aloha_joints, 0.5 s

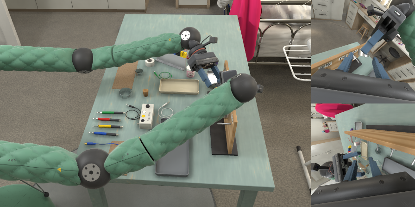R joints 76 19 -39 44 -85 90 22, 1064 -174 242, 8 79 -61, 0 -61 -79, 34. L joints 71 4 -39 51 -92 66 -33, 1053 -140 240, 20 -88 -44, -91 -33 25, 57. Torso joints 542. Base. Camera 639 -993 978, 16 73 -67, 97 -24 -4
[1.246, 0.065, -0.689, 0.895, -1.597, 1.159, -0.568, 0.52, 1.332, 0.336, -0.676, 0.769, -1.488, 1.567, 0.382, 0.31, 0.542, 0.000, 0.000, 0.000]

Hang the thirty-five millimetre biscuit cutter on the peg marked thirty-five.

[1.252, 0.037, -0.696, 0.855, -1.600, 1.141, -0.586, 0.52, 1.332, 0.336, -0.677, 0.770, -1.488, 1.566, 0.383, 0.23, 0.542, 0.000, 0.000, 0.000]
